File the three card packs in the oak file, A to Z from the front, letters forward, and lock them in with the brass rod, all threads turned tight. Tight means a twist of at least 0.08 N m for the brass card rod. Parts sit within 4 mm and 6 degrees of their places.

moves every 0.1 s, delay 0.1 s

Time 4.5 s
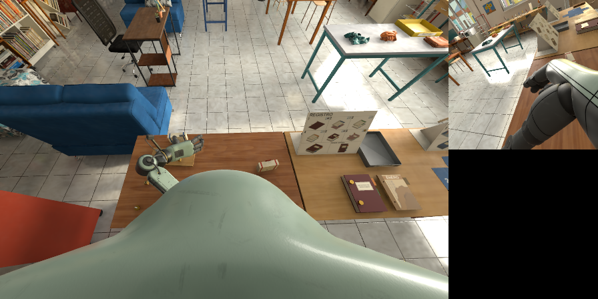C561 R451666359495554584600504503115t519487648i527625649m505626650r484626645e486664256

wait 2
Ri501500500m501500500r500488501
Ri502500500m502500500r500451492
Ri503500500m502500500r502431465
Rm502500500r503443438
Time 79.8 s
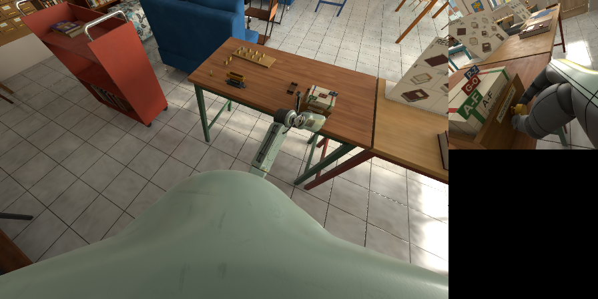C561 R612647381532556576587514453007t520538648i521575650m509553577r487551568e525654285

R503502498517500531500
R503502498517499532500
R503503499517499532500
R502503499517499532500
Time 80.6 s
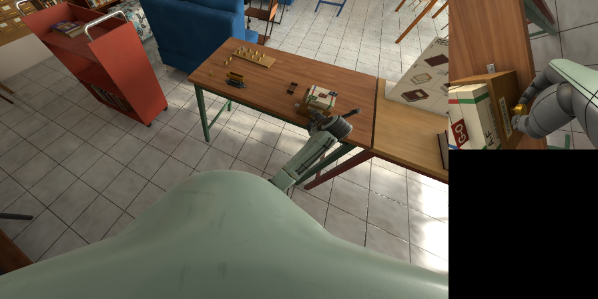C561 R612647381493521597534592482008t520537648i522575650m509554576r487551567e542649282

R500503500512499523500
R500502500505499509500
R499501500
R499501500500500500500
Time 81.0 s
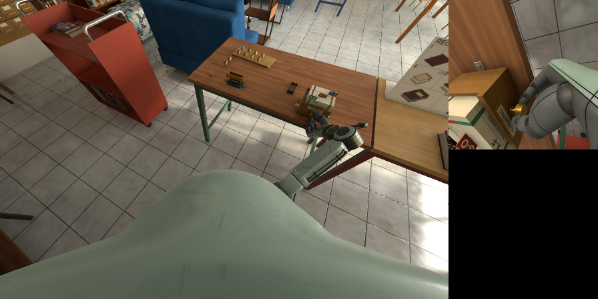C561 R612647380489505599508600496008t520537648i522575650m509554576r487551567e547647278

Rt501516495i502485495
R499501501499500499500t501508498i501493498
R498501501498500498500t501500500i500501500
R498500501497500495500t499500500
R498500502496500492500t499500500i500501500
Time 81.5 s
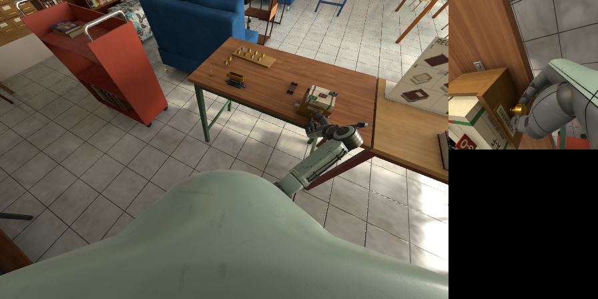C561 R612648380489506599510599495010t521536649i522576650m509554576r487551567e546648279

R499499502491500484500t499500500i500501500
R499497501485500473500t500499500i500502500
R498496501483500468500t500497499i499503500
R498496502482500468500
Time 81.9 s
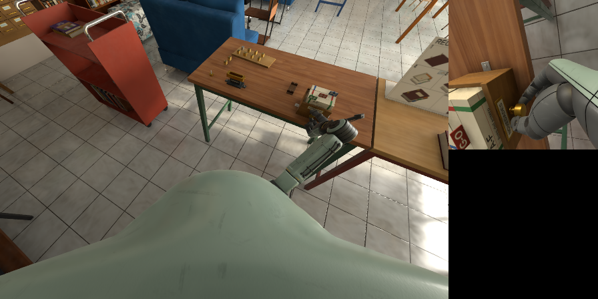C561 R611648381493525596539590479013t520534649i521578650m509554576r487551567e541649282

R498495502482501468500t500497500m500499502r500499502
R497496502483501467500i500501500m500499507r500498506
R497497502483501467500i500502500m500498509r500498509
R497497502483501468500m499499509r500498508
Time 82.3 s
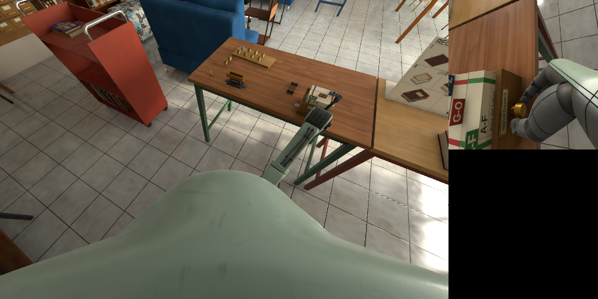C561 R611648381512549586575553460017t520531648i521580650m509553580r487550571e531651285

R496498503483500468500m499500503r500499506
R496498503483500468500i499500500m500500503
R496499502484501468500m500500503r500500502
R497500502485501469500
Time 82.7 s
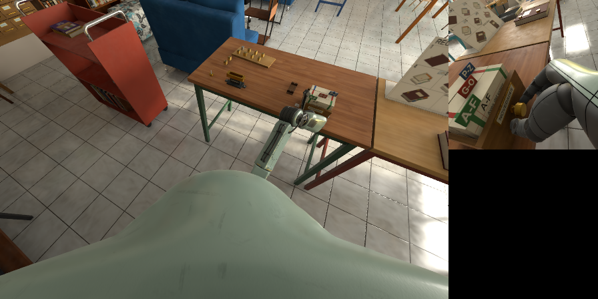C561 R611647381534558574588508453017t520531649i521582650m508552586r487548579e524654285

R497501502485500470500m500501502
R497501502485500472500
R497501502486500473500
R497501503487500475500
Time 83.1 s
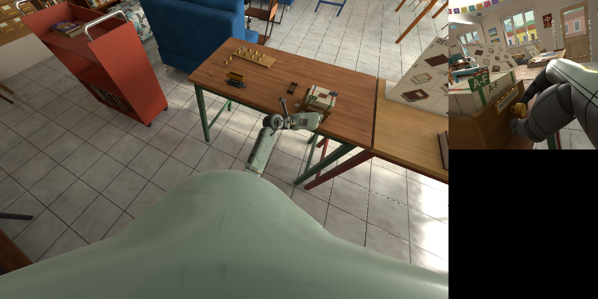C561 R611647381560553560580459457017t520531649i520582650m508552589r487548579e517657282

R497502502488499476500
R498502502488499476500
R498502502488500476500
R498502501488500477500
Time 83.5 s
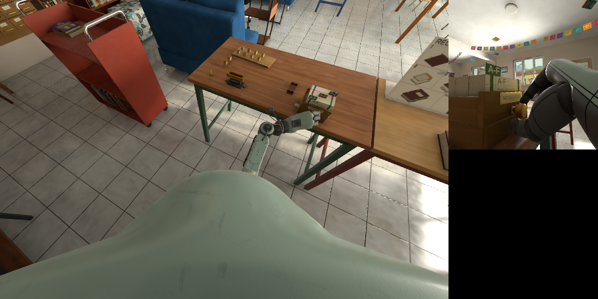C561 R611647381577539551559425469017t520531649i520582650m508552589r487548580e515658280

R499503501488499478500
R500503501489499478500
R499503501490499480500
R499502501493499488500
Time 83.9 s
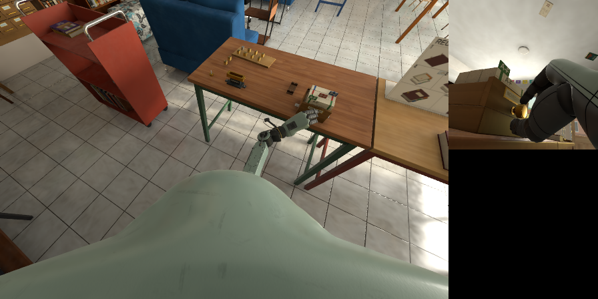C561 R611647381587519546529406484017t520531649i520582650m508552589r487548580e517658279

hold
R500500500500500499500t499499500
hold
R500500500
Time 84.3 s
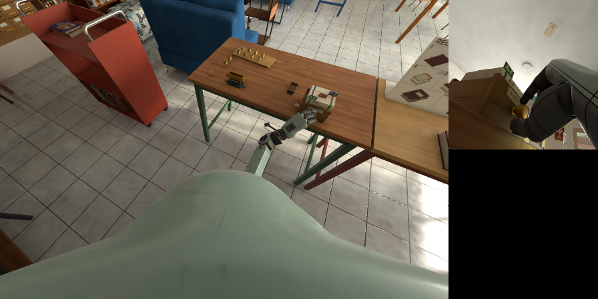C561 R610648381588512545518402490017t520531649i520582650m508552589r487548580e518658279

Rt500501500
R501500499501500501500t500504500i500496500
R502499499502500502500
R501499499502500503500t500504500
R500499500502500503500t500504500i501496500
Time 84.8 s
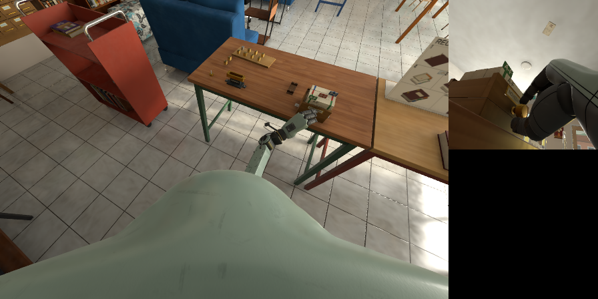C561 R611648381588513545520403488012t520534649i520579650m508552589r487548580e517658279

R500499500502500504500
R500499499503500507500t500499500i500501500
R500498499507500514500t500506498i500495498m500500499r500500499
R501497499510500519500t501514496i501487496m500499496r500500496
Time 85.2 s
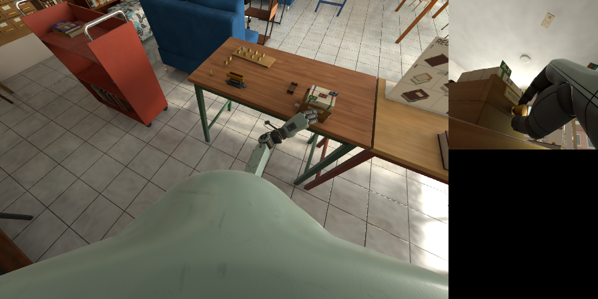C561 R611648381586519546530406484010t520536649i521578650m508553590r487548579e516658279

R501497499512500521500t502519495i503482495
R501498499512500522500t502518495m500500496r500500496
R501498499512500522500m500500496r500500497
R502498499512500523500m500500496r500500497
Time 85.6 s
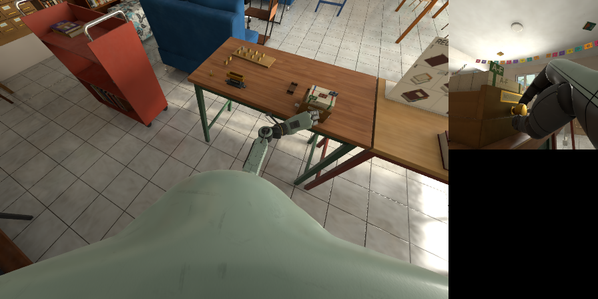C561 R611647381577537552558425468007t519537648i521575650m508552585r487548575e516658279

R502498499512500524500m500500496r500501497
R502498499512500524500m500500496r500501497
R503499499513500525500
R503499498514500527500m500500497r500501497
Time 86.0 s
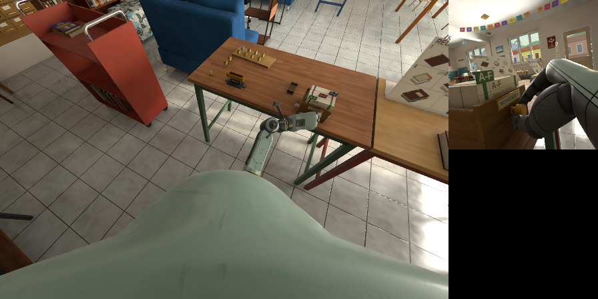C561 R611647381563550560577453458007t519537648i522575650m508552580r487549571e517657281

R503499498515500528500
R503500499515500529500t502518494m500501498r500501498
R503500499515500530500
R503501498516500531500m500502499r500502499
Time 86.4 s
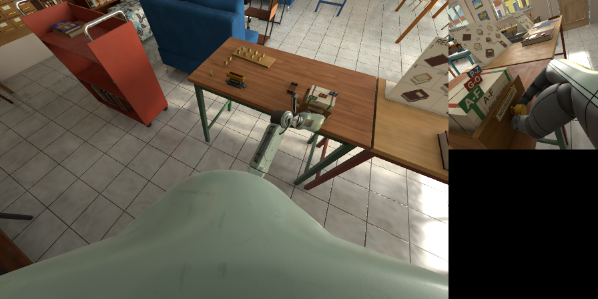C561 R612647381540556572588499452007t520537648i522575650m508552577r487550568e522655284

R504501498516499531500
R504502498517499532500
R503503498517499532500
R503503499517499532500
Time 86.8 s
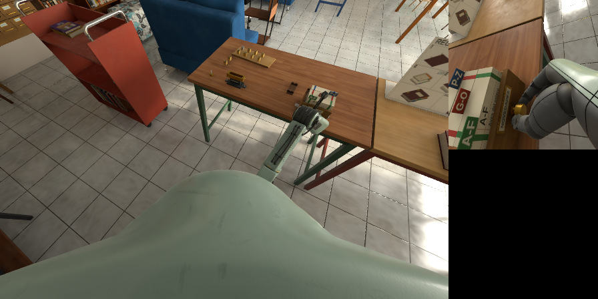C561 R612647381514549586576550459008t520538648i522575650m508554576r487552567e532651285

R503504499517500532500
R502504499517500532500
R502505499517499532500
R501505499517499533500
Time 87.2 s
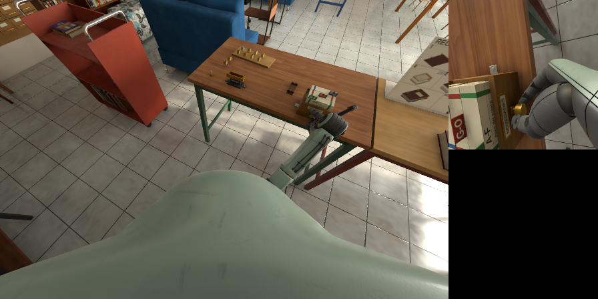C561 R612647381493523597536591481008t520538648i522575650m508554576r487552567e544648281

R501504500514499526500
hold
R500501500501500503500
hold
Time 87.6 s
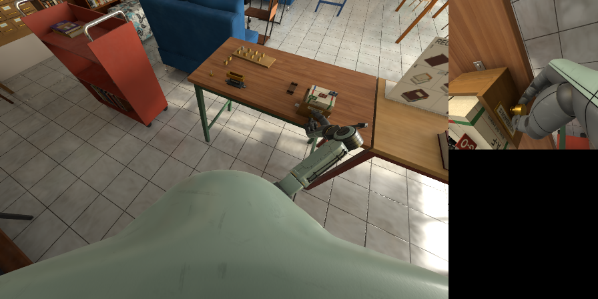C561 R612647380488504599507600496008t520538648i522575650m508554576r487552567e547647278

hold
R499501500499500498500t501509498i501492498
R499501501498500496500t500501500i500500501
R499501501497500494500t500499500i500501500
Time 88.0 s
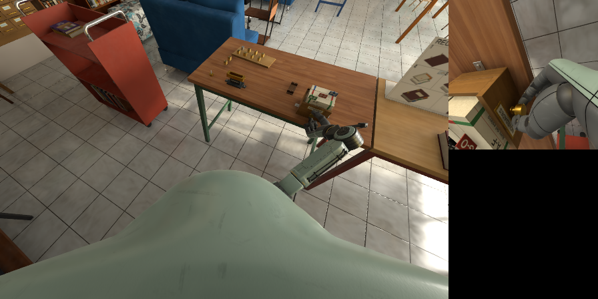C561 R612647380489506599509599495009t520537648i521576650m508554576r487552567e547647279

R499500501495500490500
R499499502489500480500t500500499i500501499
R498497501484500472500t500500499
R497496501482500468500t500498499i500504500
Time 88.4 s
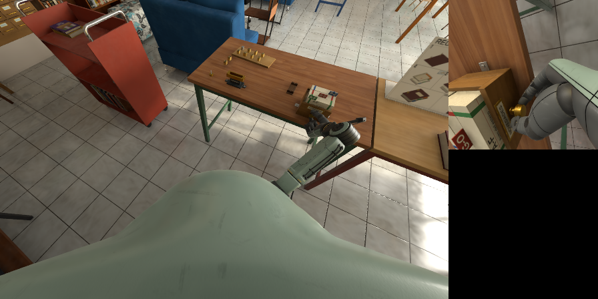C561 R612648381491520598531593483012t520534648i521577650m508554576r487552567e543648281

R498496502483501467500i499503500
R498496502483501468500i500502500
R497497502483501468500t499498501i499501500m500499506r500498505
R497497503483501468500m500498509r500496508
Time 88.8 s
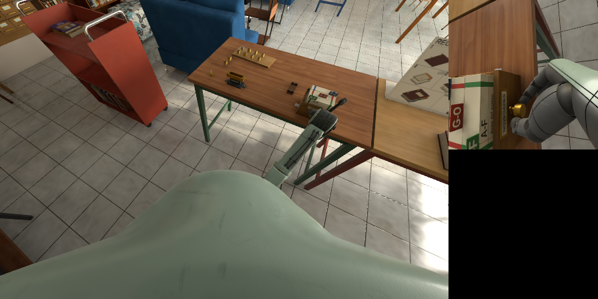C561 R612647380508546589570561463016t520532648i521580650m508554576r487552567e533651285

R496498503483501468500i499501501m500498509r500497508
R496498502483500468500m499500506r500499506
R496499502483500468500r500500504
R497500502484501468500m500500503r500500503
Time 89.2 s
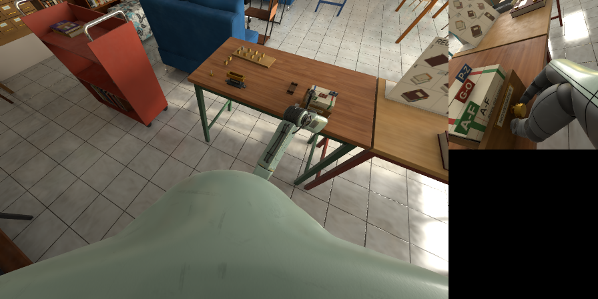C561 R611647381533558575588511453017t519531649i520582651m508552587r487548577e523654284

R496501503485501469500
R496500503485500471500i500500499m500500502
R497501502486500473500
R497502502487500474500
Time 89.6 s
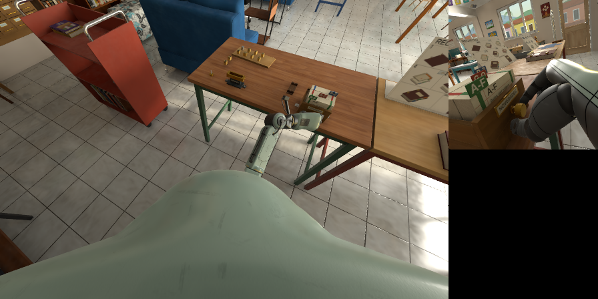C561 R611647381556554563583466455017t519531649i520581650m508552589r487548579e518656282

R497502502487500475500
R498502502487500475500
R498502502488499476500
R498503502488499477500
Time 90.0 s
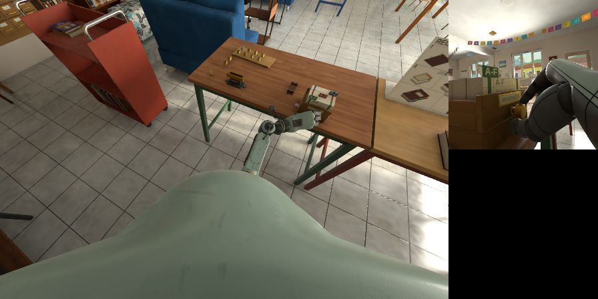C561 R611647381575541552563430466017t519531649i520582650m508552590r487548579e516658280

R498503501488500477500
R499504501488500478500
R500504501489499478500
R500503501491499482500
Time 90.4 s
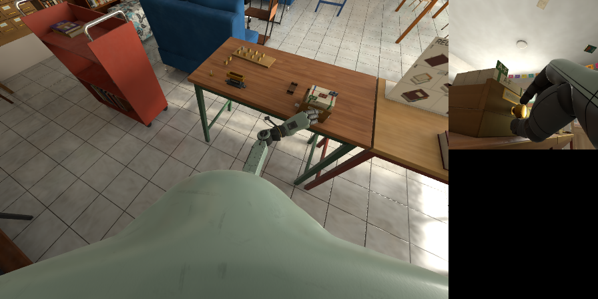C561 R611647381586523546534408482017t519531649i520582650m508552590r487548579e516658279

R500501500495499490500
R500500500t500499500
hold
hold
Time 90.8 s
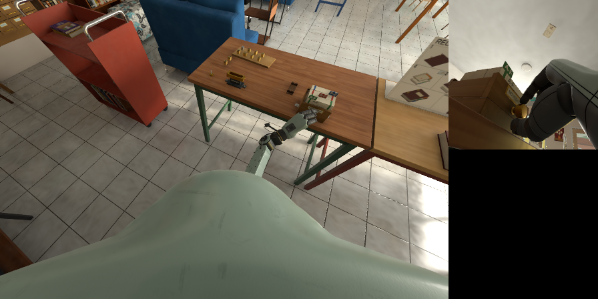C561 R611648381588511546518402490017t519531649i520582650m508552590r487548579e518658279

hold
hold
R500501500
hold
Rt500498500
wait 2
R500500500500500501500t500501500i500499500
R500499500501500502500t500504500i500497500
R500499500501501503500
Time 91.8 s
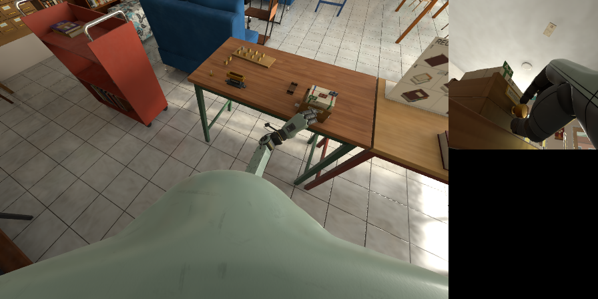C561 R611648381588513546520402489014t520533648i520581650m508552590r487548579e518658279

R500499500502501503500t500503500i500497500
R500498500503500504500t500503500i500497500
R500498500504500507500i500497500
R501498499507500514500t500498500i501496500
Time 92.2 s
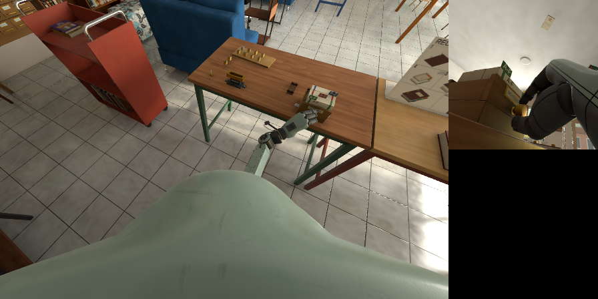C561 R611647381587517546527405485010t520536648i521578650m508552590r487548579e517658279

R501498499510500519500t500502499i500498499
R501498499511500521500t501511497i501491497m500500497r500500497
R501498499512500522500t502518495i502485495m500500496r500500496
R501497499512501522500t502518495i502484495
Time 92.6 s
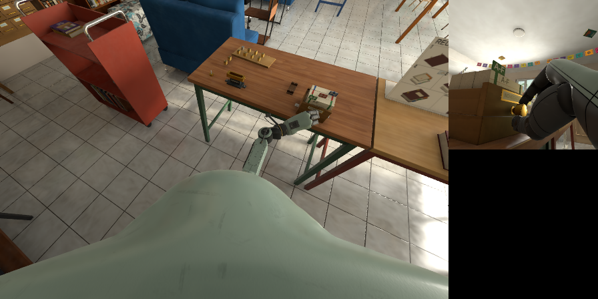C561 R611647381580533550551418472008t519537648i521576649m508553588r487548578e516658279

R501497499512501523500m500500496r500500497
R502498499512500524500m500500496r500500497
R502498498513500525500m500500496r500500497
R503498498514500526500m500500496r500501497
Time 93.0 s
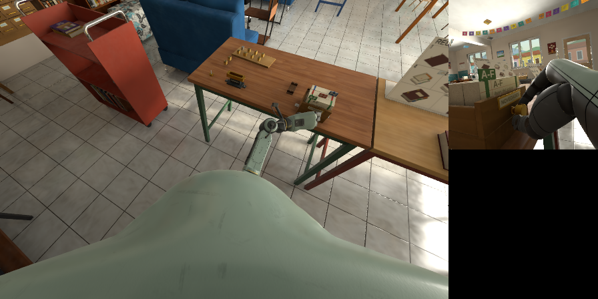C561 R611647381563551559578453458007t519538648i521576649m508553582r487549573e517657281

R503499498515500527500
R503499498515500528500t503517495m500500496r500501497
R503500498515500530500
R503500498516500531500m500501497r500501497
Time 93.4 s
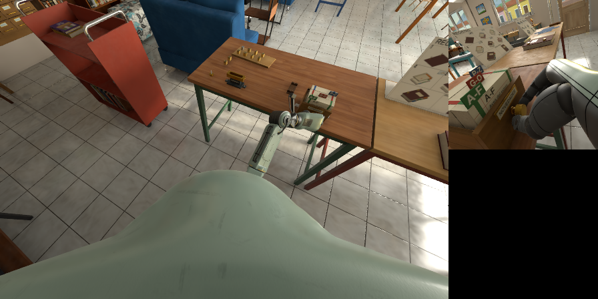C561 R612647381539557572588500452007t520538648i521575649m508553578r487550569e523655284

R503501498517500531500
R503502498517500532500
R503502498517500532500
R503503498516499532500
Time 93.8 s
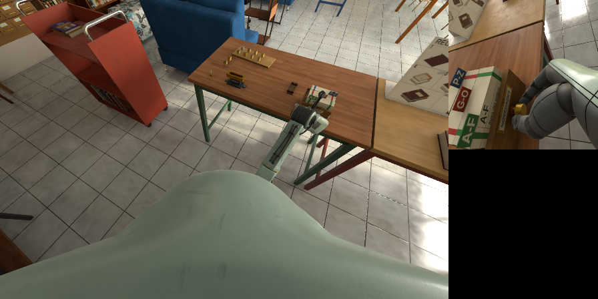C561 R612647381513548587575553459008t520538648i521576649m508554576r487551568e532651285

R503503498516499532500
R503504498517500532500
R502505499517500532500r500501500
R501505499517499532500
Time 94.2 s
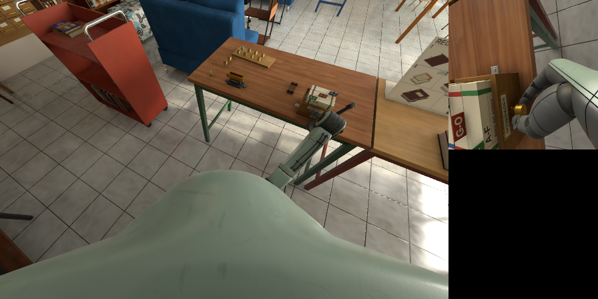C561 R612647381495526597539589479008t520538648i521575649m508554576r487551567e542648282

R501505499517499532500
R501504499512500523500
R500502499505500510500
hold
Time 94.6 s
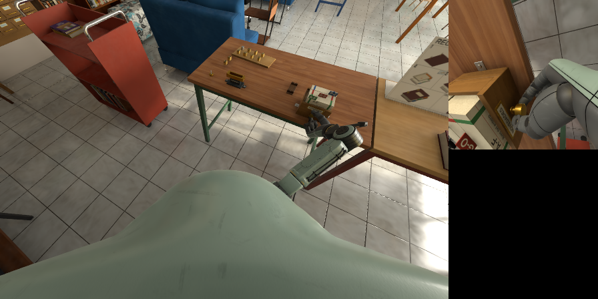C561 R612647380489505599508600496008t520538648i521576649m508554576r487551568e547647278

hold
R499502500499500499500t501511497i501490497
R498502500498500497500t500503499i500498499
R498501500496500494500t500499500i500501500
R499501501494500490500
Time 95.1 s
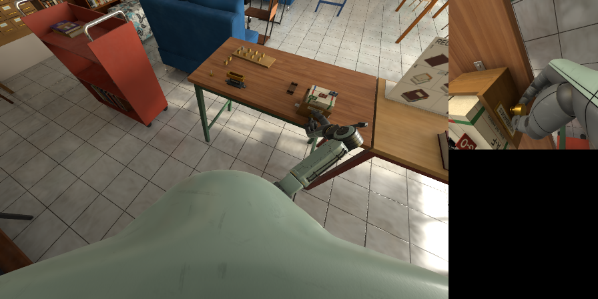C561 R612647380489507599511599494010t520536648i521576649m508554576r487551568e546647279

R499499501489500481500t499500500i500501500
R499497501485500472500t499500500
R498497502483500468500t500499499i500502500
R497497502482501467500
